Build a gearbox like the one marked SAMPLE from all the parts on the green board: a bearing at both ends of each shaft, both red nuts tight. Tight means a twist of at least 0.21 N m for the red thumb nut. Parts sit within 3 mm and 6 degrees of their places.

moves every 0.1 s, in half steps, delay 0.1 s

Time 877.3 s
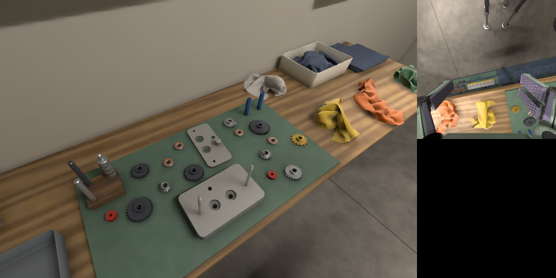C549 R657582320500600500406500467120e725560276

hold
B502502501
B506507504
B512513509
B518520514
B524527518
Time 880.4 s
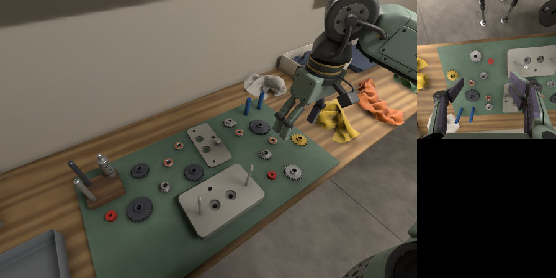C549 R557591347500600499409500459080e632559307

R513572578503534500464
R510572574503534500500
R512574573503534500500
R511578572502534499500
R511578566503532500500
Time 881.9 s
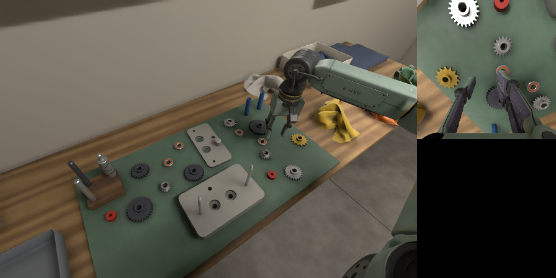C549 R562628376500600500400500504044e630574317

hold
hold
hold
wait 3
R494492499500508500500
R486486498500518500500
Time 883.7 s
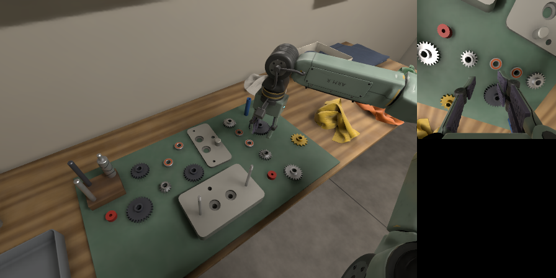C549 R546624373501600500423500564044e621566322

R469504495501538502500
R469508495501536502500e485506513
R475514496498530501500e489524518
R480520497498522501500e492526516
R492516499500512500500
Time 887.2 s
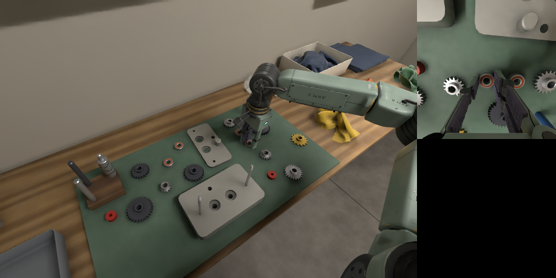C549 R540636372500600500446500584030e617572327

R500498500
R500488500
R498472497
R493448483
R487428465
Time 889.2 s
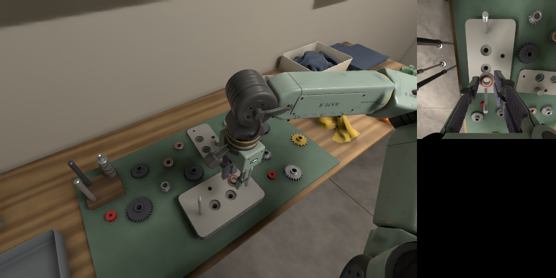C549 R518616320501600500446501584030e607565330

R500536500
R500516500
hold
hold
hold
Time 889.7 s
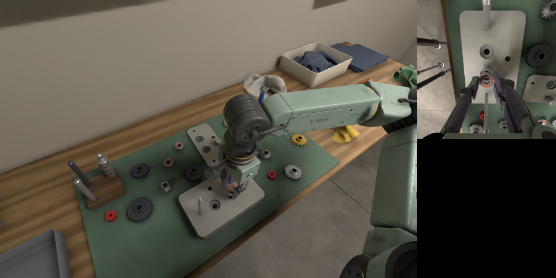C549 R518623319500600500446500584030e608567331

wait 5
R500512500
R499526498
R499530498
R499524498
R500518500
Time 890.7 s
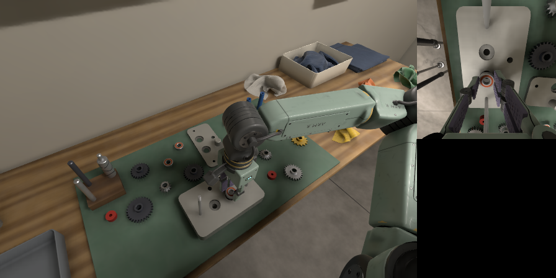C549 R518628319500600500446501584030e607569332

R500514500
hold
hold
hold
R500500500500500500514
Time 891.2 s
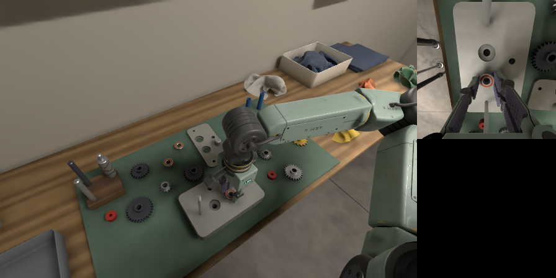C549 R518630319500600500446500584030e608570332

R500500500500500500509
hold
hold
R500494500
R500486500
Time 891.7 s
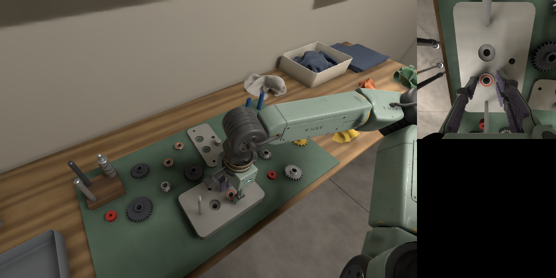C549 R518630319500600500446500584039e607570332

R500464500500498500505
R501438502500494500500
R500414507500488500500
R503402515500480500500
R507404532500472500500
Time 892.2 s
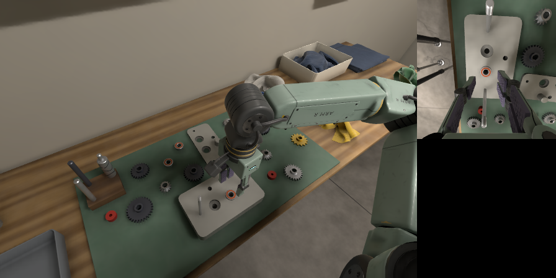C549 R518613321500600500439500580044e608565330

R512412553500468500500
R516432575500466500500
R520464592499466498500e503504500
R523492602500464497500e509500496
R524514607502462499500e508496494
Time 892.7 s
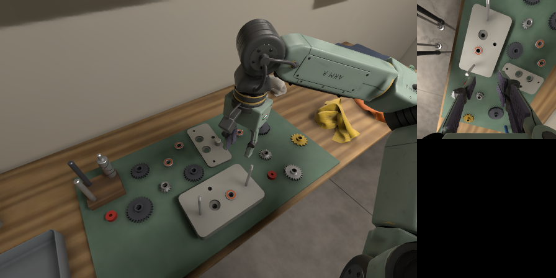C549 R523598340500600499419500558044e608565330

R523530605502462499500e506504498
R523540602502462499500e502518506
R522550601503462500500e499532513
R521556596503464500500e499520508
R520560592503466500500e494518509
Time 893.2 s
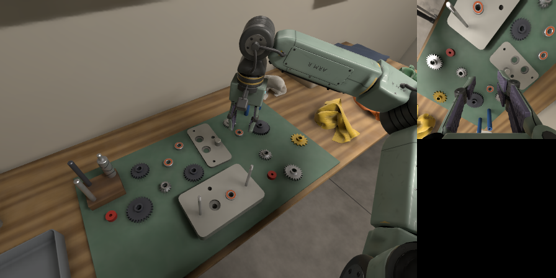C549 R528609366500600499404500528044e608569331

R519564590502468499500e491530514
R518566581502470499500e489540518
R515562568503476500500e491534514
R510552544503484500500e497532510
R504542522e498522507
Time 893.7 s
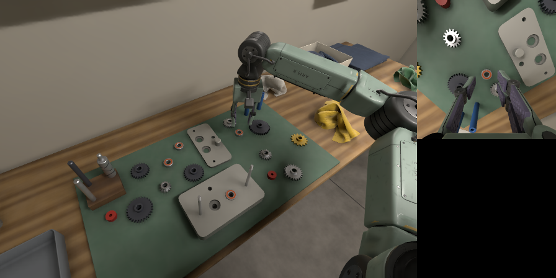C549 R532623385500600499400500505044e606577335

R499530506
R500516500
R500506500
hold
R500502500
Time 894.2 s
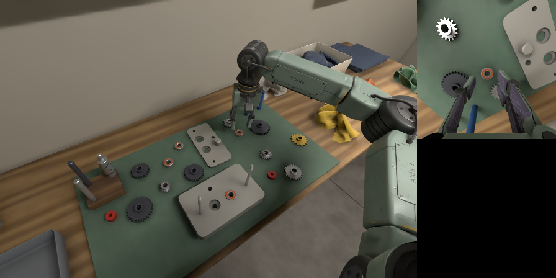C549 R532628386500600500400500505044e606579335

hold
hold
R500506500
R497516500
R496528498
R496536498
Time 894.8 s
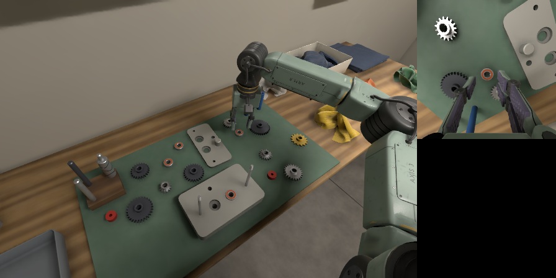C549 R532630385500600500400500505044e606580335

R499530498
R499522498500498500492
R500512500
R500508500500500500500
hold
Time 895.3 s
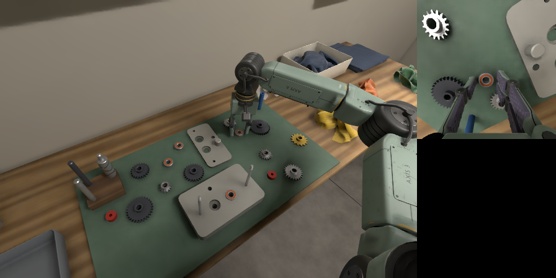C549 R531636385500600500400500504036e606583336

hold
R500500500500500500484
hold
hold
hold
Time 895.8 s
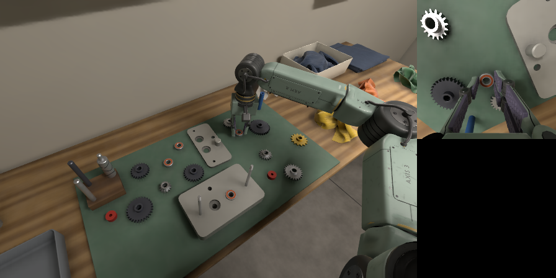C549 R531636385500600500400500504031e606583336

hold
hold
R500498500
R498488497500502500500
R496476488500506500500
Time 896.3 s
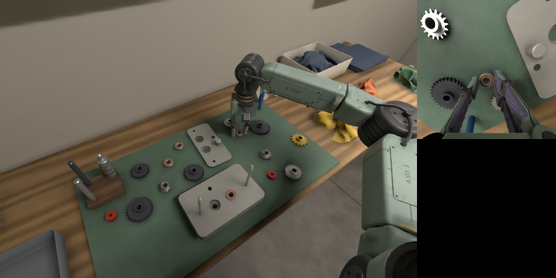C549 R531636385500600500400500504030e606582335

R488466464500512500500
R479460438500522500500
R470462418500528500500
R468468409498534501500
R467474405498536501500
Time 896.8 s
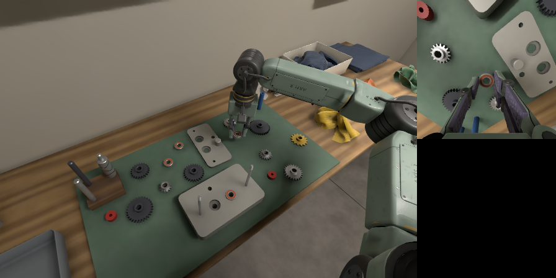C549 R527627371500600501402500522030e608576333

R468478407497536500500
R466482403497538500500
R466484406498538501500
R468486409498538501500
R467488408498538501500
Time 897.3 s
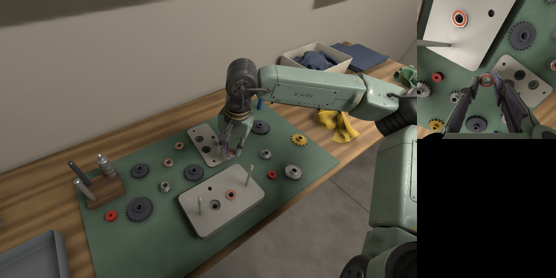C549 R518622347500600501415500553030e607568331

R466492406498538501500
R465496402498536501500e469484508
R464500400497534500500e461500518
R466508406497532500500e456498518
R473520423498526501500e461508518
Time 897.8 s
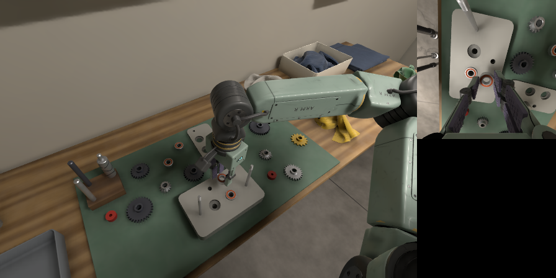C549 R510621322500600500436500577030e598563334

R481528444498520501500e468524521
R489530471e481530519
R496524491e490520510
R499514498
R500504500
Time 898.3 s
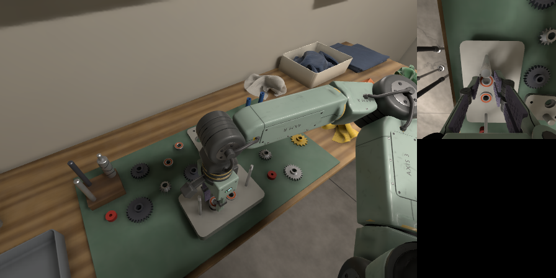C549 R507627312500600500446500584030e593568337

hold
hold
R500504500
R500510500
R500514500
R500512500
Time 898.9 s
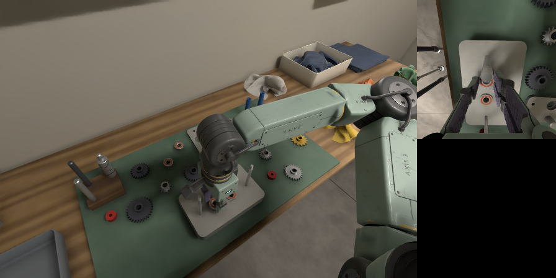C549 R507629312500600500446500584030e593569337

hold
hold
hold
R500500500500502500514
R500500500500502500509
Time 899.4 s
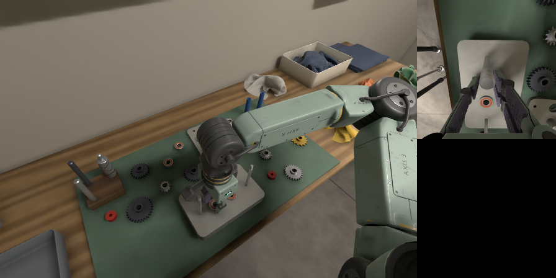C549 R507630312500600500446500584031e593569337

hold
hold
R501496502
R501486504
R507474520500500500491
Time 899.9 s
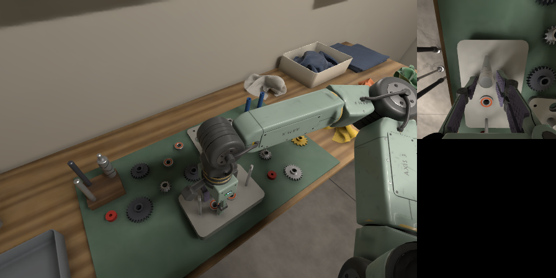C549 R507629312500600500446500584039e594569337

R516464545
R527462570
R532462588
R537466597
R539468603
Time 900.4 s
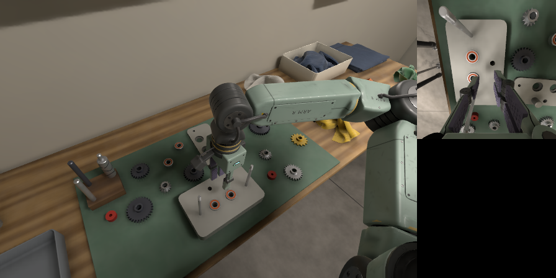C549 R513619330500600499447501584030e603569334

R538472602
R536474603
R536476603
R539478603
R539478603
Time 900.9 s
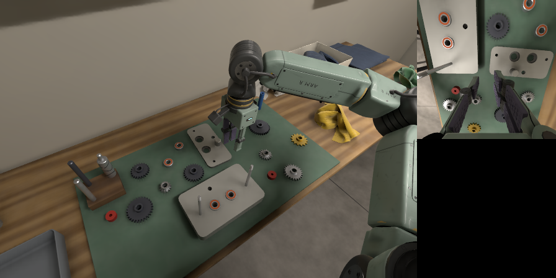C549 R523613357500600499446501584030e607571332

R537480604
R535482606
R537486604
R536486603
R537488604
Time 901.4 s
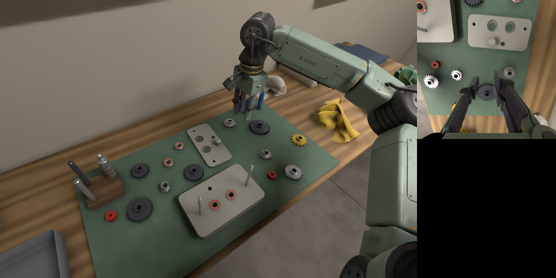C549 R532608384500600498446501584030e603571334

R537492604
R537496604
R534504597
R528512581
R517522557
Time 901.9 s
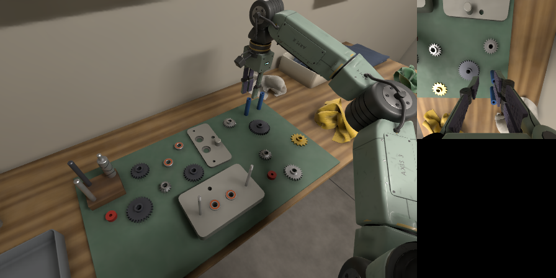C549 R542608409499600498447501584030e591571339

R507528530
R499526508
R498516501
R500506500
hold
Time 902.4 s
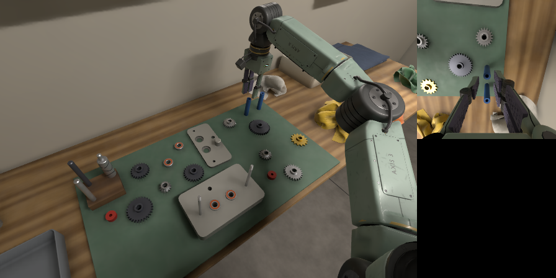C549 R543613413500600499446500584030e590574340

hold
hold
R497508500
R497518500
R500534500
R500542500
